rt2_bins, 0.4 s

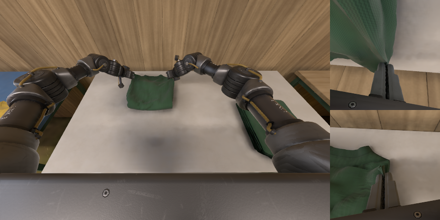R 783 -45 60, 61 24 -75, 36 -93 -1, 3. L 782 237 61, 62 -24 -75, 36 93 0, 2. Base. Head 0 55. Camera 123 0 580, 57 0 -82, 0 -100 0

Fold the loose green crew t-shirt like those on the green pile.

0 120 126 171 132 118 180 243 121 130 170 124 119 75 255 128 128 128 128 128
